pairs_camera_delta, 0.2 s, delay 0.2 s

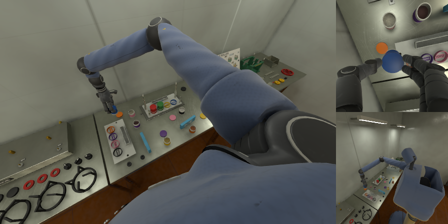R -433 -37 929, -1 60 80, 22 78 -59, 49, tips 0 -36 176, 15 35 178, -15 37 178. Base. Head -30 52. Camera 887, 0 -61 -79

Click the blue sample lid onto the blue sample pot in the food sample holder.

position x=+100 y=-8 z=-17 rotation rx=-0.6 ry=-1.3 rz=-2.5 grip=-15 thumb thumb_x=+0 thumb_y=+14 thumb_z=-3 index index_x=+0 index_y=-11 index_z=-2 middle middle_x=+0 middle_y=-12 middle_z=-3 | base forward=+0 left=+0 turn_left=+0.0 | head pan=+0.1 tilt=-0.1
